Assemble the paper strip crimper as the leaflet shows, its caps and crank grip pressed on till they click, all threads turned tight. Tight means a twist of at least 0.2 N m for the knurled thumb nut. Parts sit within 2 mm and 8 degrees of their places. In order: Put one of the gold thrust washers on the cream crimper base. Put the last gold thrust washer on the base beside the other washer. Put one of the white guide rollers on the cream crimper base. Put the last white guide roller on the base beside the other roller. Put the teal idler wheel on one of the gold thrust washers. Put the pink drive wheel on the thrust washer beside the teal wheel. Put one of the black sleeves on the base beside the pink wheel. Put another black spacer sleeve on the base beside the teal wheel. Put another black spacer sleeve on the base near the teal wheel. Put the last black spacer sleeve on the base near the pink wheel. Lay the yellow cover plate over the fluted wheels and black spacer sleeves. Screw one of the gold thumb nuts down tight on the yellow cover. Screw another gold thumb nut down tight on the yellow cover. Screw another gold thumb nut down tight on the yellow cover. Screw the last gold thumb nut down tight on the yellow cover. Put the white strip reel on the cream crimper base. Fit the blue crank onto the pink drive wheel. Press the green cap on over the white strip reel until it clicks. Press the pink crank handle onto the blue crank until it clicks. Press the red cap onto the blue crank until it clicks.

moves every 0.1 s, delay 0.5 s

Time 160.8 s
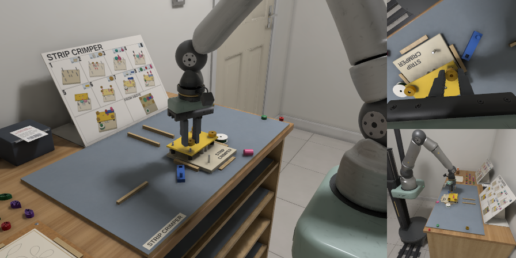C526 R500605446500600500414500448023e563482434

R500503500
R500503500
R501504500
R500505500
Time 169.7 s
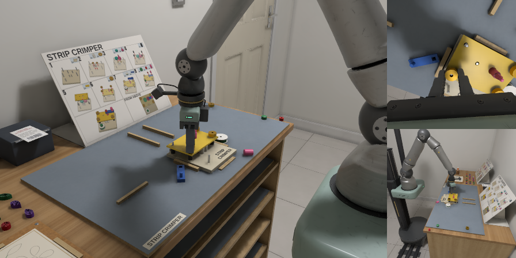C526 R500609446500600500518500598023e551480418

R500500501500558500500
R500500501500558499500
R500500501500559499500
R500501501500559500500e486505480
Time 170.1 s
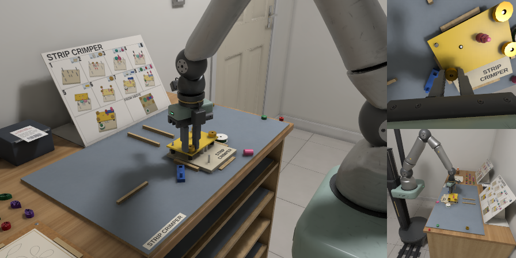C526 R500609446500600500588500547023e546481411

R500501501500558500500
R500501501500554499510
R500500500500534499500
hold
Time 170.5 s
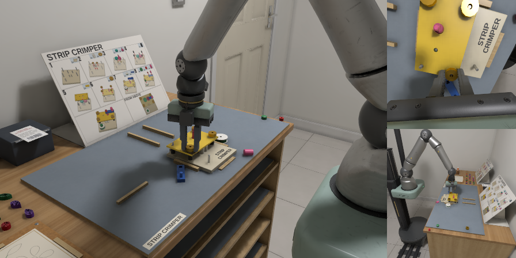C526 R500609446500600500592500461023e542482405

hold
hold
hold
R500501500500475500500
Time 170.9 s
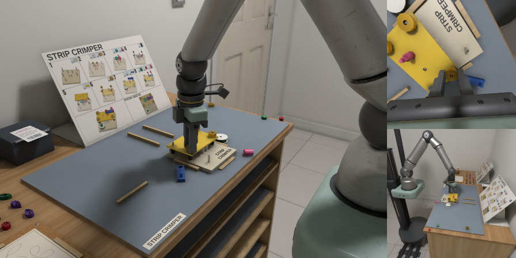C526 R500609446500600500529500404032e537484397

R500501500500450500500
R501500501500442500500
R501499500500442500500
R500499500500442500500
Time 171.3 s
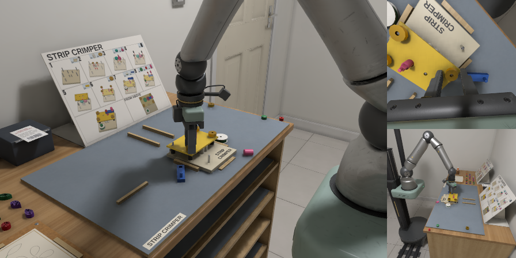C526 R500609446500600500520500402033e536484396

R500500500500442500500
R500500500500442500500
R500500500500441500500
R500500500499441500500
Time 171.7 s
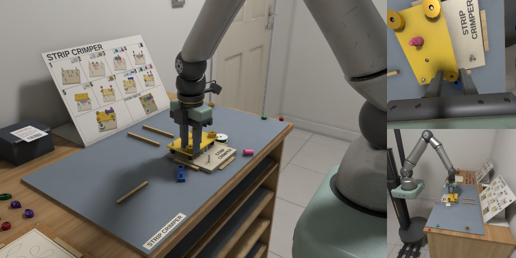C526 R500609446500600500579500438033e539483401

R500500500499442500500
R500500500500442500500
R500500500500442500500
R500500500500442500500
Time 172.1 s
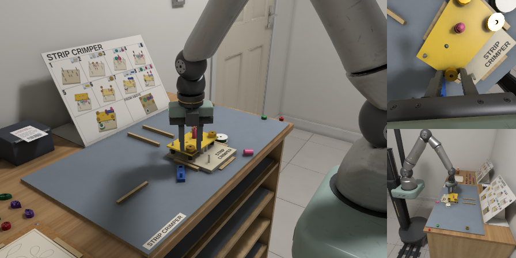C526 R500609446500600501597500523033e544481407

R500500500500442500500
R500500500500442500500
R500501500500442500500
R500501500500442500500
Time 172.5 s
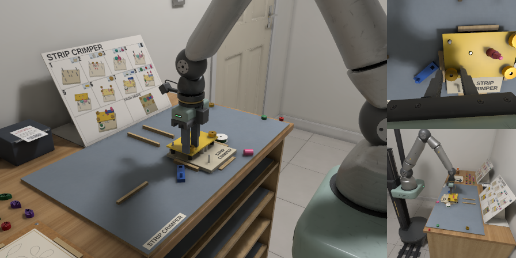C526 R500609446500600500543500590033e548480414

R500500500500441500500
R500499500500442500500
R500500500500442500500
R500501500500442500500
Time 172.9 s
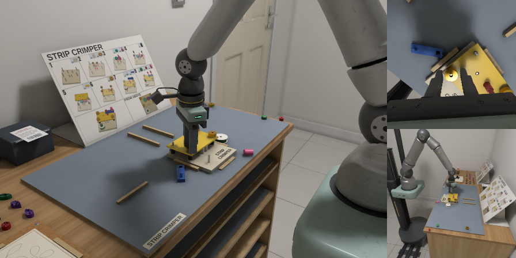C526 R500609446500600500467500594033e552481421

R500500500500441500500
R500500500500442500500
R500500500499446500467
R500500500499467500500
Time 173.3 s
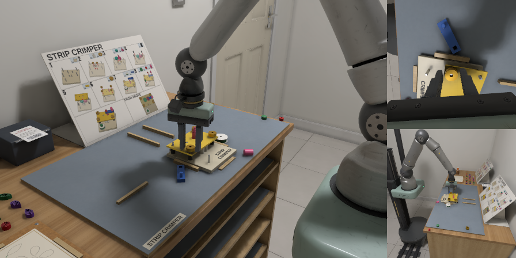C526 R500609446500600500403500523033e557482428

R500500500500489500500
hold
R500500500500504500500
R500500500500525500500
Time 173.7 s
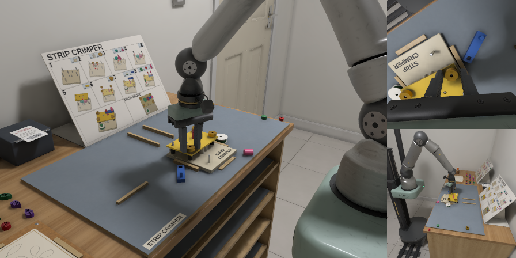C526 R500609446500600500421500439028e561484436

R500500500500547500500
R500500500500557500500
R500500500500558500500
R500500500500558500500
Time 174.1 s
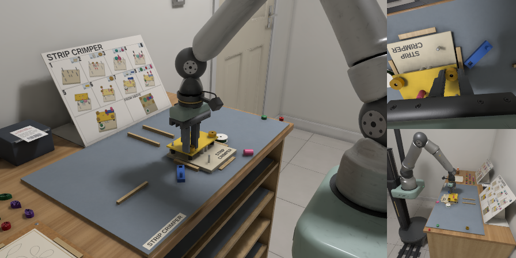C526 R500609446500600500434500425023e563486439

R500500500501558500500
R500500500501558500500
R500500500500559500500
R500500500500559500500
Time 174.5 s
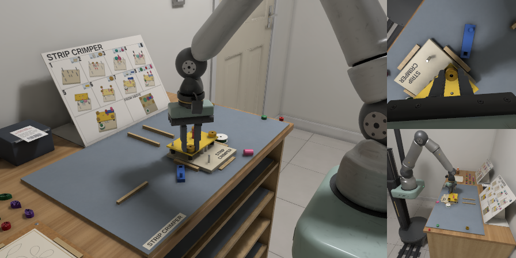C526 R500609446500600499403500474023e560484434

R500500500500558500500
R500500500500558500500
R500500500500558500500
R500500500500558500500
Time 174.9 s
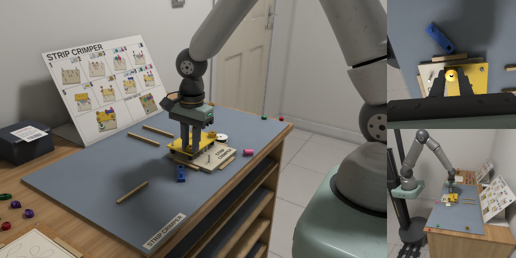C526 R500609446500600500427500568023e555481426

R500500500500558500500
R500500500500559500500
R500500501500559500500
R500500501500558500500
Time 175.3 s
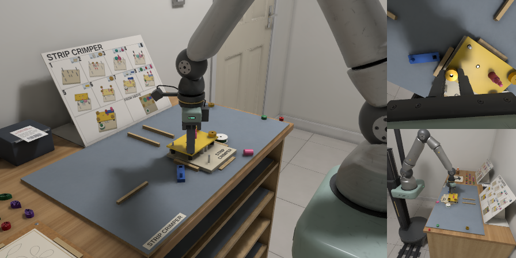C526 R500609446500600500507500600023e551481419

R500500501500558500500
R500500501500558500500
R500500501500559500500
R500500501500558500500
